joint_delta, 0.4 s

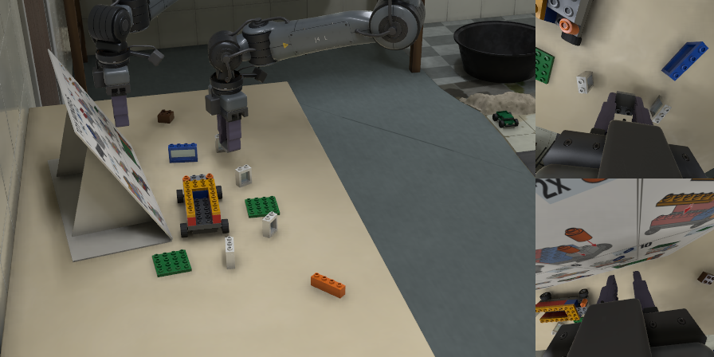R joints -28 -1 2 116 -10 -89 52, 268 -242 137, 0 0 -100, -69 -73 0, 29. L joints -6 9 -74 92 23 -80 23, 134 -57 67, 0 0 -100, -48 -88 0, 30. Torso joints 697. Base. Camera 1465 940 925, -72 -49 -50, -55 84 -3

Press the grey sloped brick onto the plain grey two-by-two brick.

L511507531513400487394488 B500500500
